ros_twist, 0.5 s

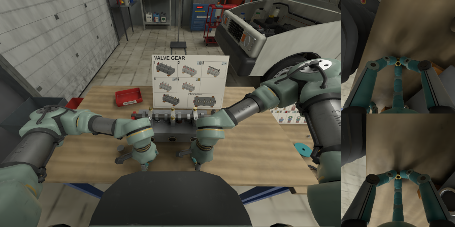R 318 -116 866, -4 1 -100, 96 -27 -4, 10, tips 0 -12 148, 11 7 147, -12 7 147. L 322 103 866, 1 4 -100, 51 86 4, 10, tips 0 13 147, 11 -6 147, -12 -7 146. Base. Head 0 48. Camera 105 0 1421, 67 0 -74, 0 -100 0

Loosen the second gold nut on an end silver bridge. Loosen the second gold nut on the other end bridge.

right_twist: {linear: {x: 0.001, y: 0.000, z: 0.054}, angular: {x: 0.00, y: 0.00, z: -0.10}}
right_gripper: {position: 0.025}
right_thumb: {thumb_x: 0.000, thumb_y: -0.017, thumb_z: 0.000}
right_index: {index_x: 0.012, index_y: 0.008, index_z: 0.000}
right_middle: {middle_x: -0.010, middle_y: 0.007, middle_z: 0.000}
left_twist: {linear: {x: -0.001, y: -0.001, z: 0.056}, angular: {x: 0.00, y: 0.01, z: -0.12}}
left_gripper: {position: 0.024}
left_thumb: {thumb_x: 0.000, thumb_y: 0.015, thumb_z: 0.000}
left_index: {index_x: 0.012, index_y: -0.008, index_z: 0.000}
left_middle: {middle_x: -0.008, middle_y: -0.007, middle_z: 0.002}
cmd_vel: {linear: {x: 0.000, y: 0.000}, angular: {z: 0.000}}
head: {pan: 0.00, tilt: 0.00}
